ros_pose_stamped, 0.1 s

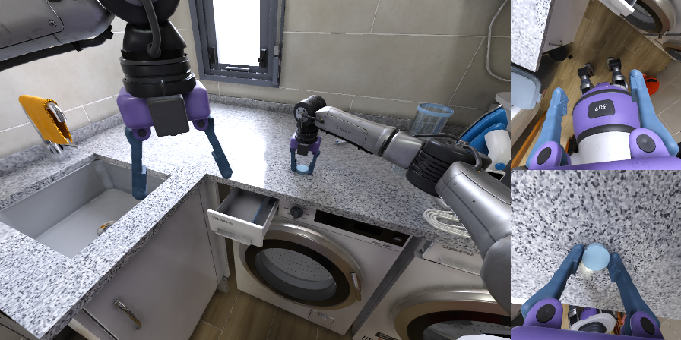R 607 -410 902, 7 -8 -99, -71 -71 1, 39. L 375 -33 1138, 0 0 -100, 0 -100 0, 100. Camera 121 -34 1320, 75 -31 -58, -38 -92 0
right_pose: {position: {x: 0.6069, y: -0.4095, z: 0.9024}, orientation: {x: 0.923, y: -0.381, z: 0.049, w: 0.023}}
right_gripper: {position: 0.0390}
left_pose: {position: {x: 0.3751, y: -0.0330, z: 1.1385}, orientation: {x: -1.000, y: 0.000, z: 0.000, w: 0.000}}
left_gripper: {position: 0.1000}

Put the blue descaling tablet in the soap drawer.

right_pose: {position: {x: 0.6054, y: -0.4079, z: 0.9144}, orientation: {x: 0.923, y: -0.381, z: 0.050, w: 0.023}}
right_gripper: {position: 0.0292}
